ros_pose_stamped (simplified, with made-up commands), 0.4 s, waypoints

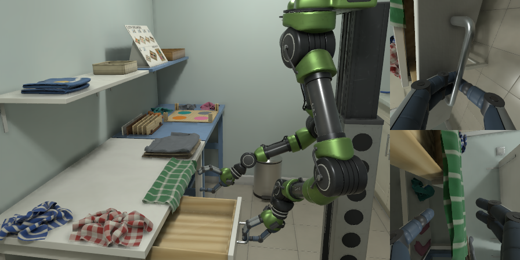R 473 -131 795, 95 31 -8, 7 3 100, 69, tips 0 -44 145, 12 42 147, -12 42 147. L 254 168 719, 81 15 -57, -56 -11 -82, 0, tips 0 6 144, 12 0 143, -12 -3 144. Base. Camera 191 1280 1451, 20 -94 -28, -98 -20 -3
right_pose: {position: {x: 0.4729, y: -0.1307, z: 0.7950}, orientation: {x: 0.430, y: 0.594, z: 0.549, w: 0.402}}
right_gripper: {position: 0.0691}
right_thumb: {thumb_x: 0.0000, thumb_y: -0.0439, thumb_z: 0.1451}
right_index: {index_x: 0.0115, index_y: 0.0423, index_z: 0.1466}
right_middle: {middle_x: -0.0115, middle_y: 0.0423, middle_z: 0.1466}
left_pose: {position: {x: 0.2542, y: 0.1683, z: 0.7192}, orientation: {x: -0.681, y: 0.567, z: -0.298, w: 0.355}}
left_gripper: {position: 0.0000}
left_thumb: {thumb_x: 0.0000, thumb_y: 0.0058, thumb_z: 0.1440}
left_index: {index_x: 0.0115, index_y: 0.0004, index_z: 0.1432}
left_middle: {middle_x: -0.0115, middle_y: -0.0032, middle_z: 0.1444}
base: {forward: 0.0000, left: 0.0000, turn_left: 0.000}

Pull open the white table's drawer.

right_pose: {position: {x: 0.4722, y: -0.1298, z: 0.7956}, orientation: {x: 0.431, y: 0.598, z: 0.546, w: 0.399}}
right_gripper: {position: 0.0695}
right_thumb: {thumb_x: 0.0000, thumb_y: -0.0445, thumb_z: 0.1454}
right_index: {index_x: 0.0115, index_y: 0.0427, index_z: 0.1467}
right_middle: {middle_x: -0.0115, middle_y: 0.0427, middle_z: 0.1467}
left_pose: {position: {x: 0.2378, y: 0.1715, z: 0.7236}, orientation: {x: -0.684, y: 0.566, z: -0.294, w: 0.353}}
left_thumb: {thumb_x: 0.0000, thumb_y: -0.0159, thumb_z: 0.1313}
left_index: {index_x: 0.0115, index_y: 0.0119, index_z: 0.1366}
left_middle: {middle_x: -0.0115, middle_y: 0.0102, middle_z: 0.1374}
base: {forward: 0.0000, left: 0.0004, turn_left: 0.000}
